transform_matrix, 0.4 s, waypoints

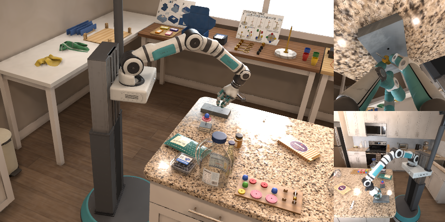R 590 242 69, -41 -1 -91, -91 -2 41, 40, tips 0 28 100, 13 -5 151, 18 25 147, -14 20 147, -13 -5 151. Base. Camera 481 -1745 1204, -10 85 -52, 99 15 4
matrix: 0.027 -0.913 -0.408 0.590 -1.000 -0.025 -0.011 0.242 0.000 0.408 -0.913 0.069; gripper: 0.040; thumb: 0.000 0.028 0.100; index: 0.013 -0.005 0.151; middle: 0.018 0.025 0.147; ring: -0.014 0.020 0.147; little: -0.013 -0.005 0.151
base: 0.000 0.000 0.000

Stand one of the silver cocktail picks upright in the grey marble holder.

matrix: -0.087 -0.929 -0.359 0.558 -0.956 0.180 -0.233 0.230 0.281 0.323 -0.904 0.093; index: 0.006 -0.004 0.148; little: -0.007 -0.005 0.147
